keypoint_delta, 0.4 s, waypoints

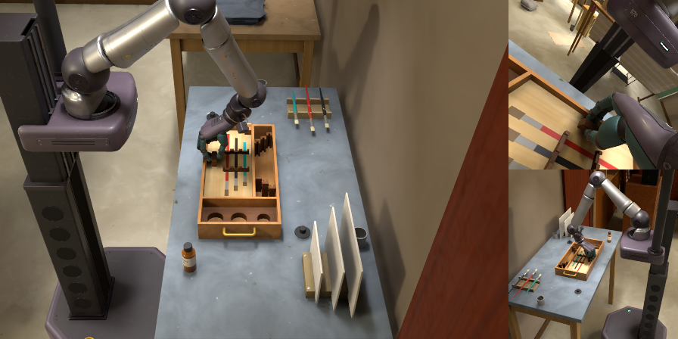R -98 1034 1203, 2 100 0, -100 2 -2, 12, tips 15 33 125, 24 60 126, 6 60 125, -10 43 56, -22 41 51. Base. Camera 1108, 1 67 74, 100 -2 0

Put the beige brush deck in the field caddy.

R500499501505500500493500499t500497500i501503500m500502500r500499502l501499501 B500501500
